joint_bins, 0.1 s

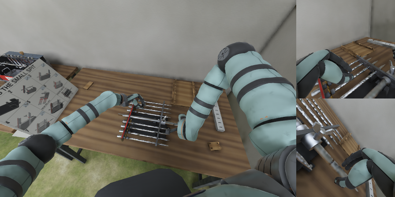R joints 92 42 -146 124 46 -89 -172, 362 -286 82, 7 -13 -99, 90 -43 12, 30, tips 13 18 104, 17 61 105, 4 61 105. L joints 54 18 -57 66 99 -41 15, 496 -102 144, -32 -54 -78, -78 62 -11, 3, tips 13 -31 105, 18 -47 105, 3 -47 105. Torso joints 353. Base. Camera 88 -21 681, 64 -17 -75, -25 -97 1

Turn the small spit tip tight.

129 128 128 134 132 112 137 96 128 128 128 128 128 128 128 128 128 128 128 128 128 128 128 128 10 128 128 128 128 128 128 128 128 128 128 128 128 128
